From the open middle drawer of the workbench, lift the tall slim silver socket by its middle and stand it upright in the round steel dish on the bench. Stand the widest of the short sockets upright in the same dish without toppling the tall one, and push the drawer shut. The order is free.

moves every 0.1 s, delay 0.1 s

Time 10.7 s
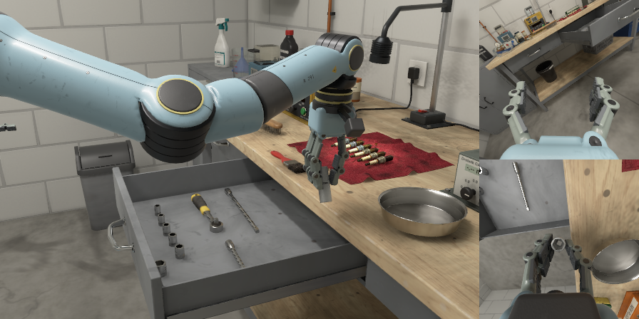C520 R543576443498600504598501518022e481534394 L320603586599517499492543410104e272558516

R520490499503519495500
R520490499504519496500
R520490498504519496500
R520491497504519495500
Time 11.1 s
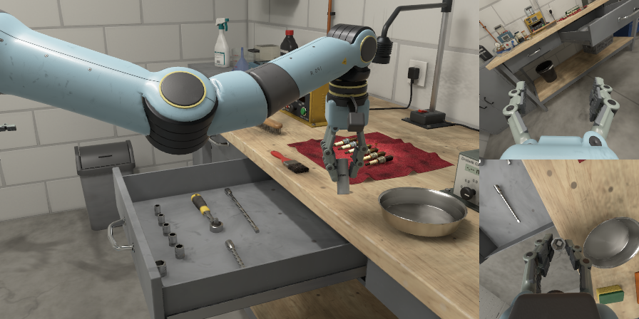C520 R552572443506599509599495490022e482531397 L320603586599517499492543410104e272558516

R520492497504519495500
R520492497504519496500
R519493497504519496500
R519494497505519496500
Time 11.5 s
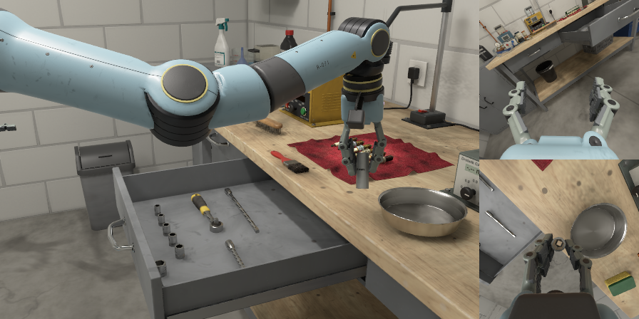C520 R560569442514598512593491463022e483529398 L320603586599517499492543410104e272558516

R520495496505519496500
R519496495505519496500
R519497495505519496500
R519498494505519496500
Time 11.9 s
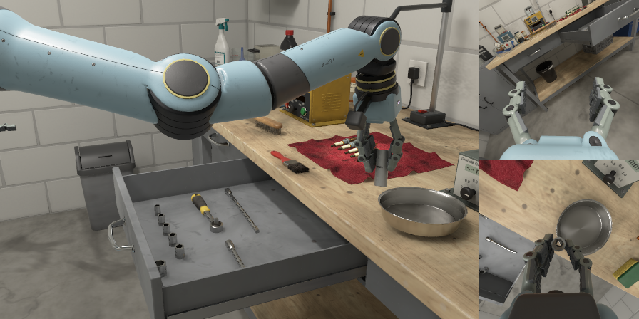C520 R568567440523596515578491438022e483528400 L320603586599517499492543410104e272558516

R519500494505519496500
R518502494505519496500
R518502493505519496500
R518503492505519496500
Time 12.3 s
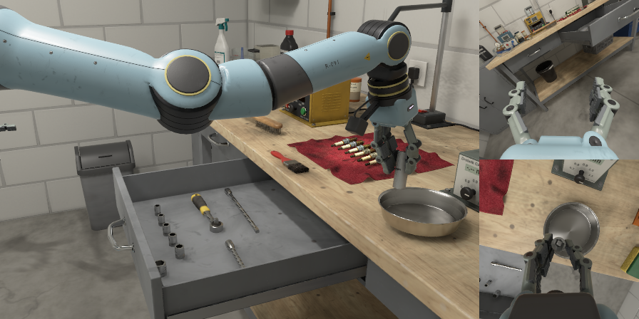C520 R576568437532594514558493419022e483527403 L320603586599517499492543410104e272558516

R517504493505518496500
R511503496503511497500
hold
hold
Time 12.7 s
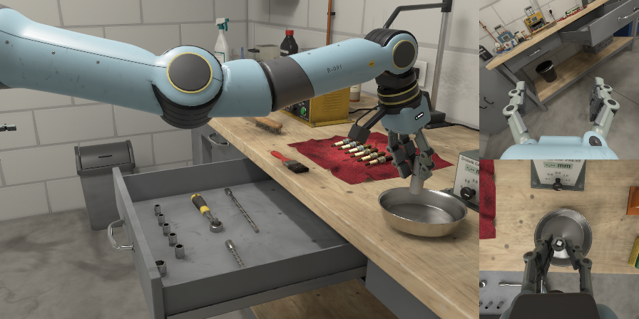C520 R581569435537592513543495410022e484526405 L320603586599517499492543410104e272558516

hold
hold
R507503496502508498500
R514506492504515496500
R517507490505518495500
